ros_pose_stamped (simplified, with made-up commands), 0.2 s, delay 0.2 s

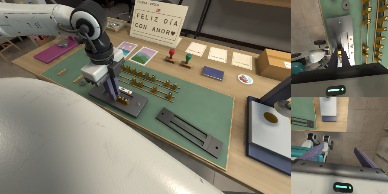R 270 -336 1039, 0 0 -100, 0 -100 0, 128. L 295 304 814, 0 0 -100, 99 12 0, 13. Base. Head 35 53. Camera 131 43 1179, 49 35 -80, 58 -82 0
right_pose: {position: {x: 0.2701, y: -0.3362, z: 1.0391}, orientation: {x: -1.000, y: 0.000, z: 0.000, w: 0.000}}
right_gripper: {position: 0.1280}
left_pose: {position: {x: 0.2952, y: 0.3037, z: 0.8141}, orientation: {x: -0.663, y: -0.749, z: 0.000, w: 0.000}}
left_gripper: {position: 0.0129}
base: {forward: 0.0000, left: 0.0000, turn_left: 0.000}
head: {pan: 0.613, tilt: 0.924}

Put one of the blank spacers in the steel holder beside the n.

right_pose: {position: {x: 0.2702, y: -0.3359, z: 1.0391}, orientation: {x: -1.000, y: 0.000, z: 0.000, w: 0.000}}
left_pose: {position: {x: 0.2966, y: 0.3025, z: 0.8075}, orientation: {x: -0.663, y: -0.749, z: 0.000, w: 0.000}}
left_gripper: {position: 0.0071}
base: {forward: -0.0001, left: 0.0000, turn_left: 0.000}
